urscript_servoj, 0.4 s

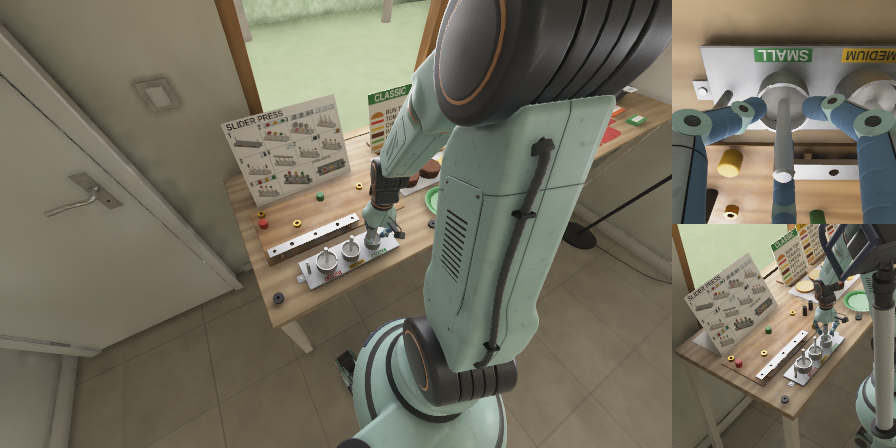R joints 21 13 134 5 27 -83, 307 -124 72, -1 0 -100, 53 85 0, 34, tips 0 -25 147, 22 13 147, -21 12 146. Torso joints 289. Base. Head -30 55. Camera 34 174 670, 50 -29 -82, -50 -87 0
servoj([0.3666, 0.2315, 2.3308, 0.0891, 0.4710, -1.4544])
rq_move(194)
set_thumb([0.000, -0.025, 0.147])
set_index([0.022, 0.013, 0.147])
set_middle([-0.021, 0.012, 0.146])
set_torso([0.289])
set_base([0.000, 0.000, 0.0000])
set_head([-0.5244, 0.9547])

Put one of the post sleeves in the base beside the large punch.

servoj([0.3693, 0.1742, 2.3199, 0.0794, 0.5389, -1.4457])
set_middle([-0.022, 0.013, 0.146])
set_base([0.000, 0.000, -0.0001])
